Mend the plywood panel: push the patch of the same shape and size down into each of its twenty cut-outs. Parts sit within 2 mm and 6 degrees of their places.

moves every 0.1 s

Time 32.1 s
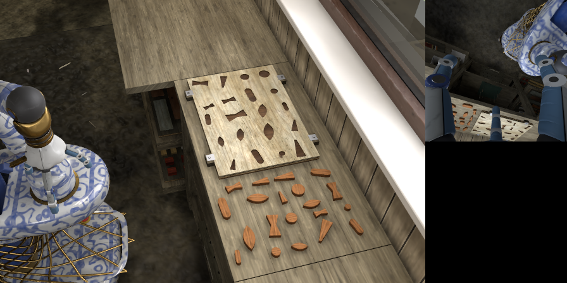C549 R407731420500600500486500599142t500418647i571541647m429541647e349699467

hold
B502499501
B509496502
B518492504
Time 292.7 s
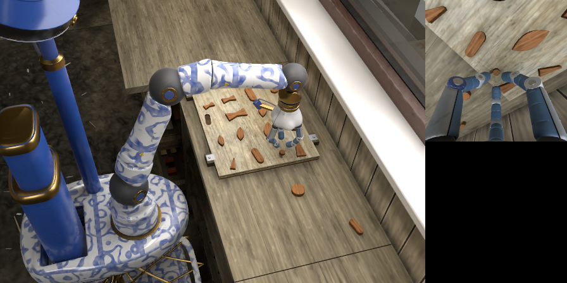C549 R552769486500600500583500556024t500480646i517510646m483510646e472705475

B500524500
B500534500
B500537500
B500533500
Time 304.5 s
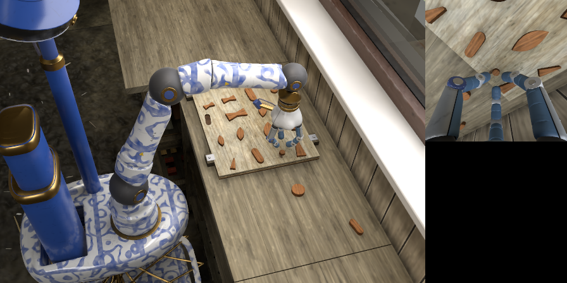C549 R552769486500600500583500556024t500480646i517510646m483510646e472705477

B500535500
B500537500
B500532500
B500520500
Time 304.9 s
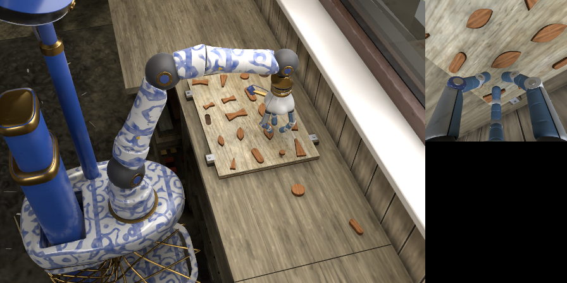C549 R548769501500600500583500556024t500480646i517510646m483510646e468705491

hold
hold
hold
hold
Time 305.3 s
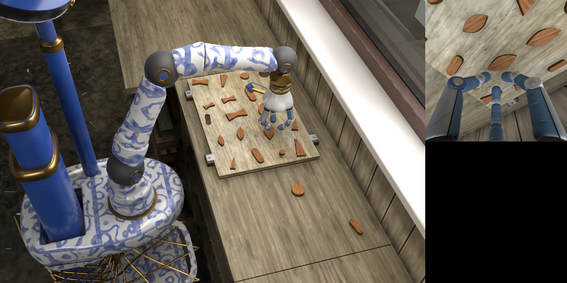C549 R548769504500600500583500556024t500480646i517510646m483510646e467705493

hold
B500493500
B500480500
B500466500
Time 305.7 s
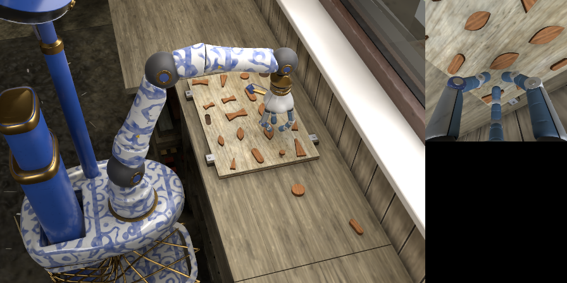C549 R548769501500600500583500556024t500480646i517510646m483510646e468705489

B500460499
B500464499
B500476500
hold
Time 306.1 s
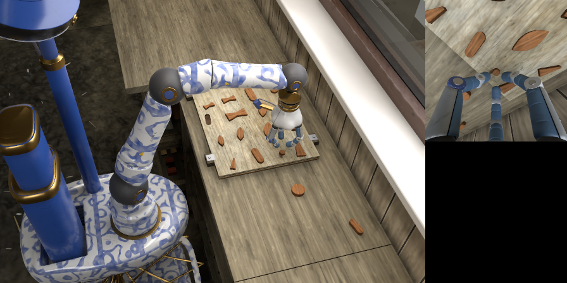C549 R552769485500600500583500556024t500480646i517510646m483510646e472705475

hold
hold
hold
hold
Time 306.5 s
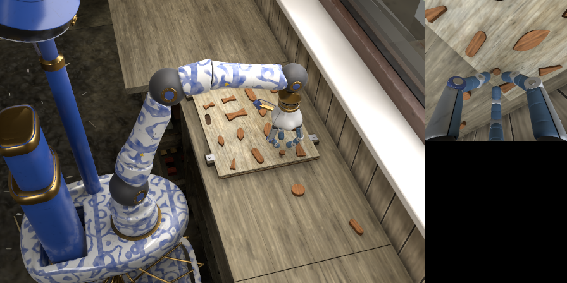C549 R552769486500600500583500556024t500480646i517510646m483510646e472705475

hold
B500502500
B500510500
B500522500
B500533500
